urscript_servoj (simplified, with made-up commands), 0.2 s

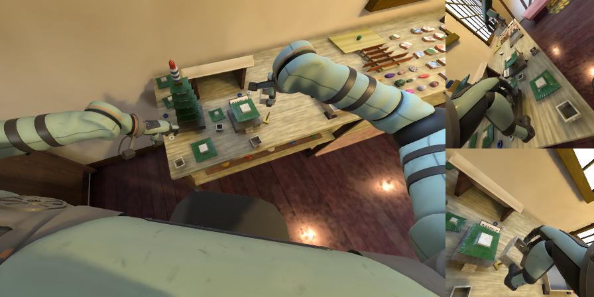R joints 70 43 -54 115 80 -117 114, 500 -79 203, 0 0 -100, 100 0 0, 28, tips 13 12 91, 13 68 92, 5 38 53. L joints 18 88 -32 140 73 -48 30, 341 241 123, 0 0 -100, -70 72 0, 28, tips 13 -12 90, 13 -67 91, 5 -37 63. Torso joints 239. Base. Head 8 58. Camera 124 11 582, 41 7 -91, 14 -99 -2
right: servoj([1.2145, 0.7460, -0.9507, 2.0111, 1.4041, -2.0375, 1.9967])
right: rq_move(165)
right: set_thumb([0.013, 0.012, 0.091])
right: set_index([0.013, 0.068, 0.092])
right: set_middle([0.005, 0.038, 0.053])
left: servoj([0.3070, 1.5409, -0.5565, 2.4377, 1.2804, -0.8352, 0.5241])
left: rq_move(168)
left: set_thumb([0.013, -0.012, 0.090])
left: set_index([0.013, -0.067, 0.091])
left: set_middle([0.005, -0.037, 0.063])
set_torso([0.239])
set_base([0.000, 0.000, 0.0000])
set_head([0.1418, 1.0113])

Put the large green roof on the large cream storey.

right: servoj([1.2132, 0.7475, -0.9496, 2.0103, 1.4034, -2.0354, 1.9934])
right: rq_move(213)
right: set_thumb([0.014, 0.018, 0.090])
right: set_index([0.014, 0.060, 0.090])
left: servoj([0.3105, 1.5373, -0.5579, 2.4379, 1.2802, -0.8406, 0.5274])
left: set_thumb([0.013, -0.012, 0.091])
left: set_middle([0.005, -0.036, 0.062])
set_base([-0.009, 0.031, -0.0985])
